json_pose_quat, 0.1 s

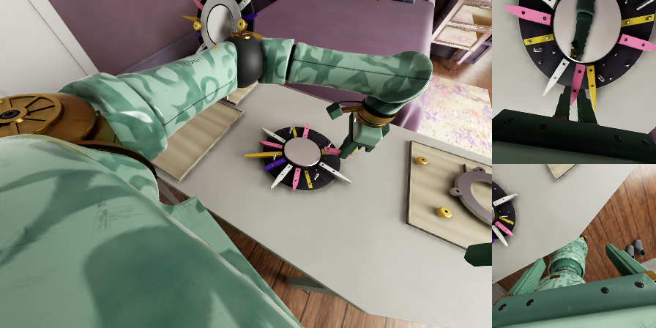R 384 -155 256, 0 0 -100, 0 -100 0, 110. L 590 87 65, -1 1 -100, 88 48 -1, 13. Base. Head 48 57. Camera 192 52 455, 36 40 -84, 74 -67 0
{"right": {"position": [0.384, -0.155, 0.256], "rotation": [0.001, 1.000, 0.000, -0.001], "gripper": 0.110}, "left": {"position": [0.590, 0.087, 0.065], "rotation": [0.007, -0.509, -0.861, 0.000], "gripper": 0.013}, "base": [0.000, 0.000, 0.000], "head": [0.835, 0.996]}

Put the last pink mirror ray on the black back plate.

{"right": {"position": [0.383, -0.155, 0.256]}, "left": {"position": [0.592, 0.081, 0.062], "rotation": [0.004, -0.506, -0.862, 0.001], "gripper": 0.000}}
